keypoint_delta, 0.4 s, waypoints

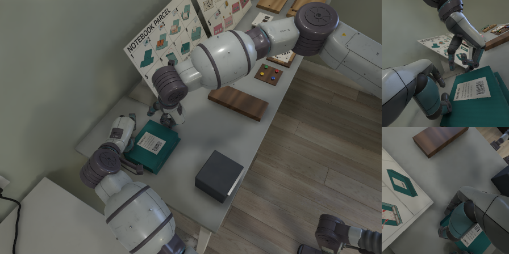R -112 780 551, -66 72 22, 71 69 -11, 23, tips 21 27 153, 22 87 154, 9 54 93. L -199 788 483, 3 90 44, -6 44 -90, 8, tips 25 -39 133, 26 -79 135, 8 -54 93. Base. Camera 836, 1 84 55, 100 -1 0

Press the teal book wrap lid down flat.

R543444520497497500503503499t500500500i500501500m499500500 L486453462500510482502489523t500517502i498486501m499500500 B500500500
